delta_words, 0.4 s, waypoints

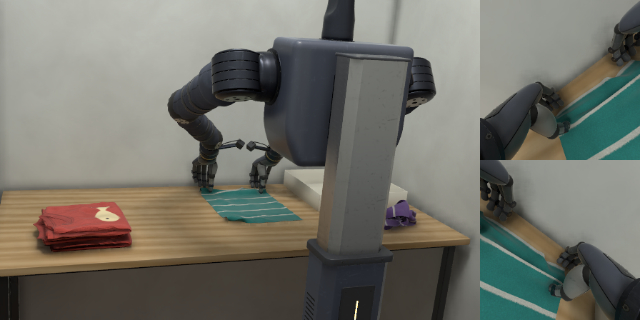R 107 592 1974, -6 100 -1, -36 -1 93, 46, tips 15 16 125, 21 78 125, 4 77 125, -13 78 122, -28 79 110. L -65 586 1926, 5 100 3, 25 2 -97, 35, tips 15 -22 125, 21 -72 125, 4 -72 125, -12 -71 121, -28 -74 109. Base. Camera 610, 2 24 97, 100 -7 0

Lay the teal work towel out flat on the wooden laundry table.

R right 3 up 27 near 4 tipaway 0 open 1t500500500i500500500r500500500l500500500 L up 31 near 6 tipaway 0 open 1t500500500i500500500m500500500r500500500l500500500 B500500500
